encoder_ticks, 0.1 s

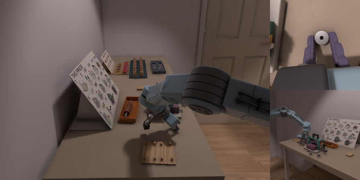R joints -38 75 -50 71 -2 71 81, 658 52 22, -9 -56 -82, -99 15 1, 24. Torso joints 581. Base. Camera 127 605 529, 76 -51 -41, -57 -82 -3
1615,2896,1484,2859,2031,2854,2973,24,581,0,0,2048

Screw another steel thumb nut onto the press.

1616,2898,1485,2858,2032,2853,2973,0,581,0,0,2048
